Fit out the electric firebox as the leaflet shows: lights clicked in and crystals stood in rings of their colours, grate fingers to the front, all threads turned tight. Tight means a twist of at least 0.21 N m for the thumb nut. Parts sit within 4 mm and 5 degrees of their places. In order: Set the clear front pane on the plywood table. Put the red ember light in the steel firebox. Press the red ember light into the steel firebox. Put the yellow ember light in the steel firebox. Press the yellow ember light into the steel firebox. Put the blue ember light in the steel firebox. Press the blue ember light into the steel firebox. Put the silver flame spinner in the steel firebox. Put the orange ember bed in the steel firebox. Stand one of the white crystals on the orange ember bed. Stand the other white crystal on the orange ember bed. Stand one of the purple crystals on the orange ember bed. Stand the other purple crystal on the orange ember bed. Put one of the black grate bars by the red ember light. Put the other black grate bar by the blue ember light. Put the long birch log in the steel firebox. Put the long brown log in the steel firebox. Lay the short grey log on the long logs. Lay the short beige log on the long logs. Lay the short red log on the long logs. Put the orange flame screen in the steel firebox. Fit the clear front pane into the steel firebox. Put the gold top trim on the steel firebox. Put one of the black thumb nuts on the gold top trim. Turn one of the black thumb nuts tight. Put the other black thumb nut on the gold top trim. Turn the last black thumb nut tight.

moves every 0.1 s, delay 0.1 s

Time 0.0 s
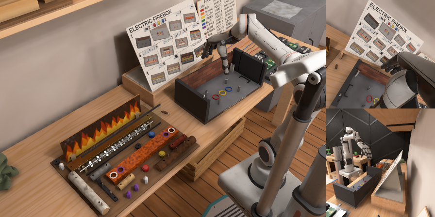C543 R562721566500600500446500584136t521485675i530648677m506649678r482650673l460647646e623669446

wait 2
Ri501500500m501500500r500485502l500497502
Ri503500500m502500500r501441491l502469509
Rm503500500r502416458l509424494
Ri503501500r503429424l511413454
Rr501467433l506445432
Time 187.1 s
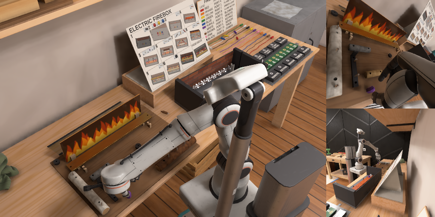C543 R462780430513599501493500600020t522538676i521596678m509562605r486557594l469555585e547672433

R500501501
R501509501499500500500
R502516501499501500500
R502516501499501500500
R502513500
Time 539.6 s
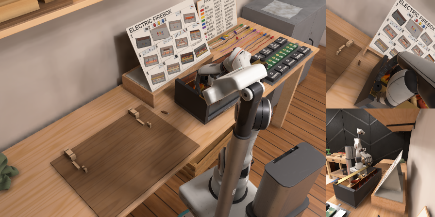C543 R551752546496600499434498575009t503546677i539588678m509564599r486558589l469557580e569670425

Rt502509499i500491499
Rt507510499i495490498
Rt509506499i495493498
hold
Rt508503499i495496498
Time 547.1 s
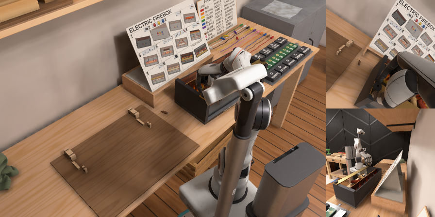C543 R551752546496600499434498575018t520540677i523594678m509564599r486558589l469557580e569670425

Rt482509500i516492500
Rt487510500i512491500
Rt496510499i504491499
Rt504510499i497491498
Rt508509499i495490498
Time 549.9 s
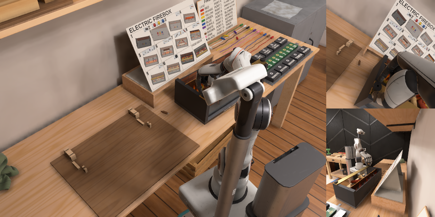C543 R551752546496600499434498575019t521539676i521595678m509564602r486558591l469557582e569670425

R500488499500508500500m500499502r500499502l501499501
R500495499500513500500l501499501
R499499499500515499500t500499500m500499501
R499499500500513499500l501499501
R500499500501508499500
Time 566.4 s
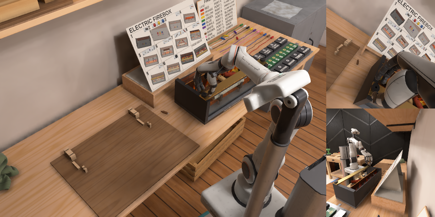C543 R551748546500600499437501578037t521538677i534595678m509595678r485557594l470555584e598669425

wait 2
R501500499500499500500
hold
R500500500
hold
R500500500500499500500
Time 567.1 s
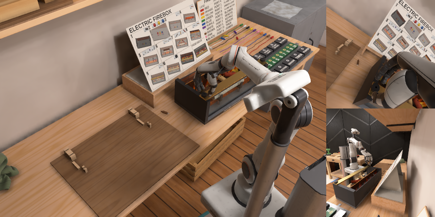C543 R551748546500600500436500577037t521538677i534595678m509595678r485557594l470555584e598669425

hold
hold
hold
R501499500500499500500
hold
hold
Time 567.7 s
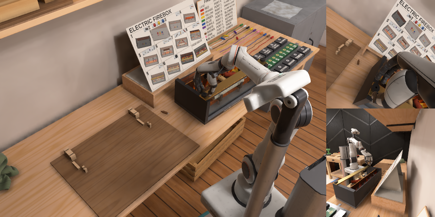C543 R551748546500600500435500576037t521538677i534595678m509595678r485557594l470555584e598669425

hold
R500500499500499500500
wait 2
R501500500
R501500500499499500500
hold
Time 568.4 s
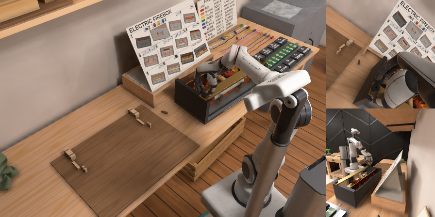C543 R551748546500600500434501575037t521538677i534595678m509595678r485557594l470555584e598669425

R500500500
hold
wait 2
R501500500500499500500
hold
hold
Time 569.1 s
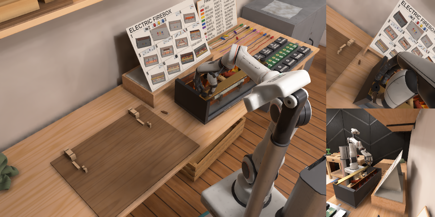C543 R551748546501600499433501574037t521538677i534595678m509595678r485557594l470555584e598669426

R500499500501499500500
hold
R500500499
hold
hold
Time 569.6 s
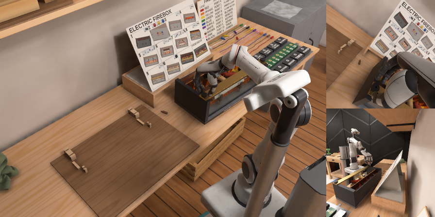C543 R551748546501600500432501573037t521538677i534595678m509595678r485557594l470555584e598669426

R500499500500499500500
hold
R501500500
R501500500500499501500
hold
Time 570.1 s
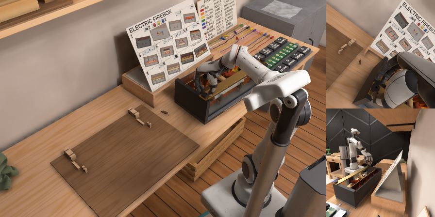C543 R551748546501600500431501573037t521538677i534595678m509595678r485557594l470555584e598669426

hold
hold
R500500500500499500500
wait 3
R500500499500499500500
hold
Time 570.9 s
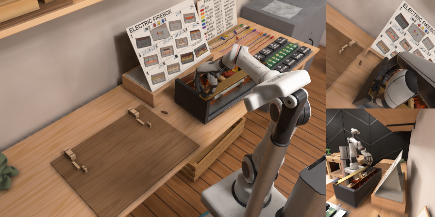C543 R551748546500600500430500571037t521538677i534595678m509595678r485557594l470555584e597669426

hold
hold
R501499500500499500500
hold
R501500500
hold
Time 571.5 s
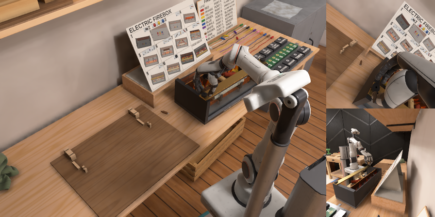C543 R551748546500600500429500570037t521538677i534595678m509595678r485557594l470555584e597669427

R500500500500499500500
R500500500
R500501500
R501501499
R501501499
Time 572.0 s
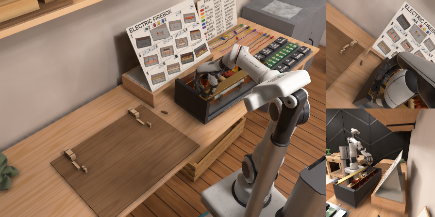C543 R550749546500600500428500570037t521538677i534595678m509595678r485557594l470555584e597668427

R500501500500499500500
R500501500
R501501500
R501501499
R500502499
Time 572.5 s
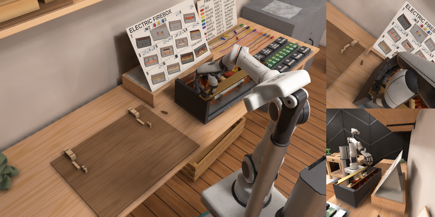C543 R551750546500600500427500569037t521538677i534595678m509595678r485557594l470555584e597668427

R500502500
hold
R500501500
R500501500
R500502500
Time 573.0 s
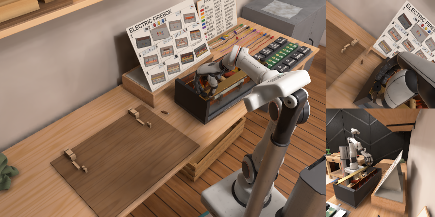C543 R550751546500600500427500569037t521538677i534595678m509595678r485557594l470555584e597668428

hold
R501501499
R501501499
R501501500
R500501500
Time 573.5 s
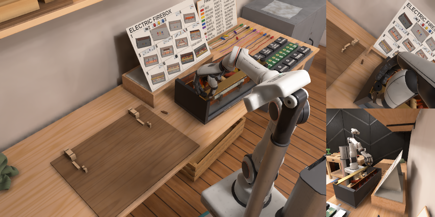C543 R551752546500600500427500569037t521538677i534595678m509595678r485557594l470555584e597668428

R500502500
hold
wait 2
Rt500505500i500494500m500495500
hold
Rt500505500i500494500m500495500
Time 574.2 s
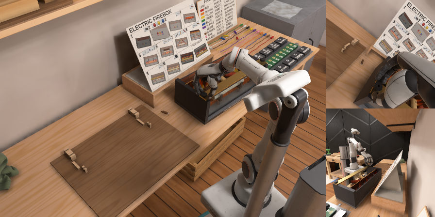C543 R551752546500600500427500569035t521538677i534594678m509594678r485557594l470555584e597668428

Rt500504500i500494500m500495500
Rt500504500i500494500m500495500
Rt500499500i500493500m500495500
Rt500507498i499495498m500497498
Rt502521494i498490496m499491496r500501496l500501497
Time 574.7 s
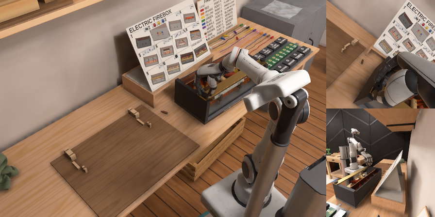C543 R550752546500600500428500569023t522543677i534586679m509587679r485557594l470555584e597668428

Rt503534488i497484494m499486493r500500496l501500496
Rt504537486i497482493m499484492r500500496l501501496
Ri497481493m499483492r500500496l501501496
Rr500501496
Ri496481493r500501496l500501497
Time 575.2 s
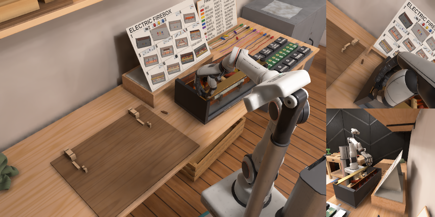C543 R551753546500600500428500569019t522546676i534585678m508586677r486557589l470557580e597668428

Rr500501496l500501497
hold
R501500500500503500500r500501496l500501497
R501500500499509500500
R501500500499512499500t503535486r500501497l500501497
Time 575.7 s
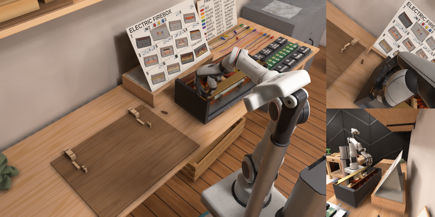C543 R550753546500600499429500570019t522546676i534585678m508586677r486558583l469558575e597668427

R501500500500513499500
R501500500501514500500r499502498
R501500500501514500500
R502500500500514499500
R502500500500514499500t509535487m500481492r500502499
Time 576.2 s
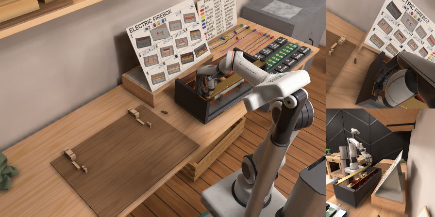C543 R550753546500600499448501586018t517547676i534583678m508587678r486560580l469559572e599669423

R502500500500514499500
R502500501500514500500
R502500501500514499500t513534487
R502500500500514499500
R502500500500512499500
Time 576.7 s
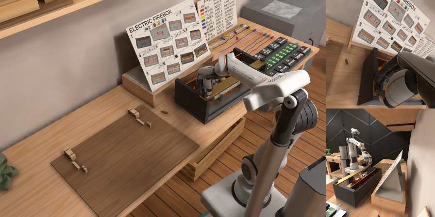C543 R550753546499600499472501596016t515548675i535582678m508587678r486561579l469559572e601669422

R502500500499508499500
R502500501499506499500t515534487m499480491
R502500500500506500500
R503500500500505500500t516534486
R503500500499505499500
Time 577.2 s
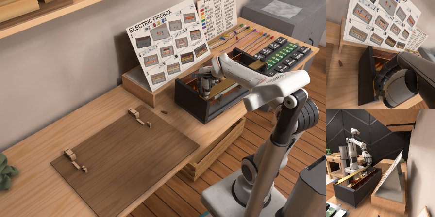C543 R550753546499600499487501599016t516548675i535582677m508587678r486561579l469559572e602669422

R503500501499506499500
R503500500500506500500t515534487i495483493
R503500500500505500500
R503500500499505499500
R501500500500500500500
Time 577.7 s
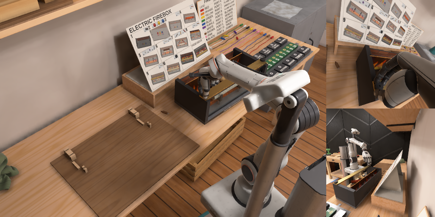C543 R550753546499600500495500600016t518547676i534582678m507587678r486561579l469559572e603669423

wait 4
Rt512530490i497485495m500483493
Rt505513497i499494498m500493498
Rt500499500i500501500m500501500
hold
Rt500498500i499502500m500502500
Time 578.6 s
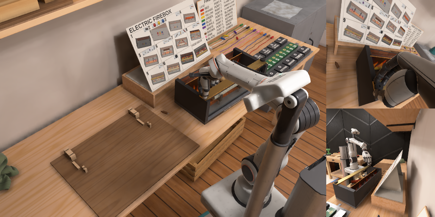C543 R550753546499600500494500600018t519546676i534583678m507588678r486561579l469559572e603669422

Rt501499500i499502500m500502500
Rt501496500i500505500m500504500r500500501l500500501
Rt502491500i500511500m501508500r500499502l500499502
Rt502493500i500512499m501506499r500497509l501497507
Ri500507500m502503500r500498505l501498505
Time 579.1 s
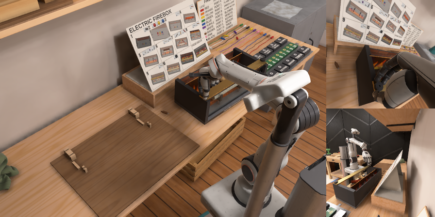C543 R550753546499600500495500600030t520541676i534590678m507593678r486561580l468559573e603669423

R500499500i500501500r500498509l501498507
R501493500r500499507l501499506
R501486499
R503478497
R504470495r500499501l501500501
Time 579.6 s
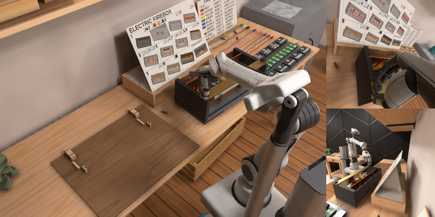C543 R550750546499600500495500600039t521536676i534596678m509596678r486558592l470556583e603670422

R507463492
R509458490l500500501
R509460489
R507466491
R504479495
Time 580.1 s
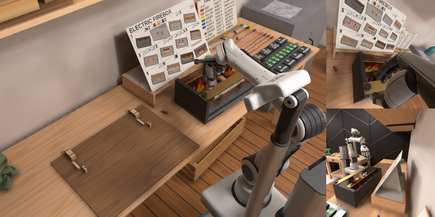C543 R554731541499600500495500600039t521536676i534596678m509596678r486557593l470556585e606671415

R502493499
hold
hold
hold
hold
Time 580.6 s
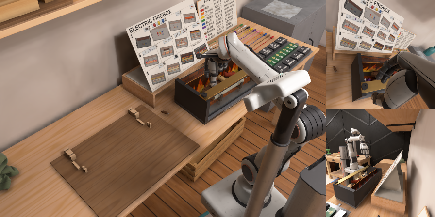C543 R555725540499600500495500600039t521536676i534596678m509596678r486557593l469556585e606671415

hold
hold
hold
hold
hold
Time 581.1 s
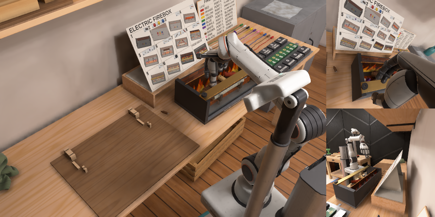C543 R555725540499600500495500600039t521536676i534596678m509596678r486557593l469556585e606671415

hold
hold
hold
hold
hold
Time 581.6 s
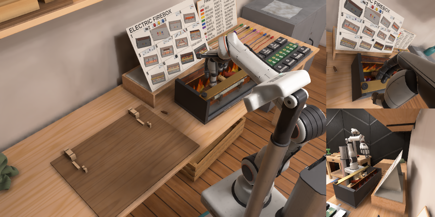C543 R555725540499600500495500600039t521536676i534596678m509596678r486557593l469556585e606671415

done
